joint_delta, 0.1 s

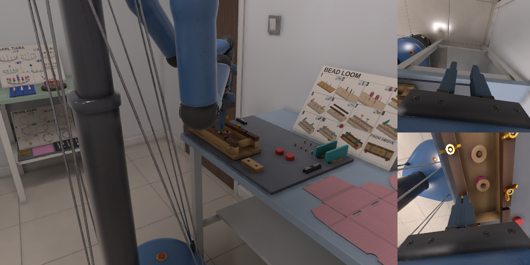R joints -46 -3 110 0 -107 139, 310 25 102, 0 0 -100, 100 -4 0, 2. L joints 17 29 70 0 -99 -111, 583 373 121, 0 0 -100, 100 -6 0, 29. Torso joints 747. Base. Camera -270 -829 515, 46 80 -39, 86 -51 -2

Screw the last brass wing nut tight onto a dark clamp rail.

R497499499496501752536 B500500500
